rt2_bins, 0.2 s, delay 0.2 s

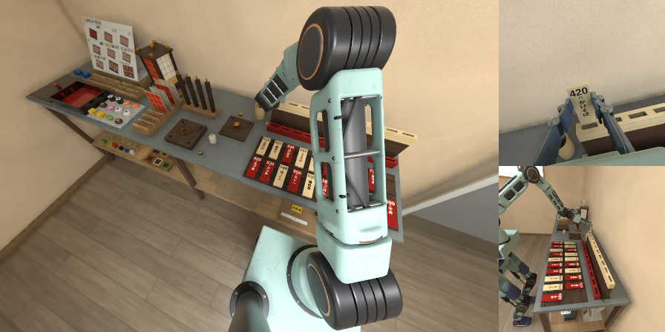R 724 289 260, 94 -1 -35, -1 -100 0, 41. Base. Camera -16 161 718, 49 20 -85, 38 -92 0

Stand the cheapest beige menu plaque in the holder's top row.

0 128 128 123 128 128 128 197 128 128 128
